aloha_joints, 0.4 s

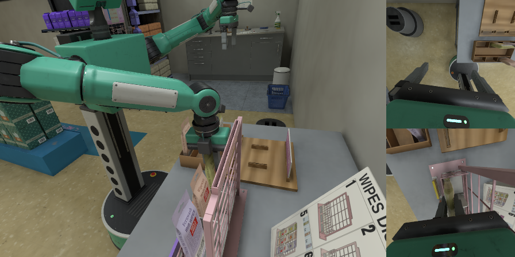R joints 110 36 -122 89 -76 67 126, 671 -235 164, 9 1 -100, 98 18 9, 16. L joints 121 63 -93 108 -69 108 -132, 496 350 393, 0 0 -100, 0 -100 0, 110. Torso joints 639. Base. Camera 875 -636 562, -46 72 -51, 87 49 -9
[2.108, 1.093, -1.628, 1.877, -1.199, 1.889, -2.304, 1.00, 1.928, 0.635, -2.130, 1.553, -1.330, 1.176, 2.201, 0.15, 0.639, 0.000, 0.000, 0.000]

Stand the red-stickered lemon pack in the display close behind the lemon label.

[2.107, 1.093, -1.629, 1.877, -1.199, 1.889, -2.304, 1.00, 1.928, 0.636, -2.130, 1.556, -1.331, 1.174, 2.203, 0.13, 0.639, 0.000, 0.000, 0.000]
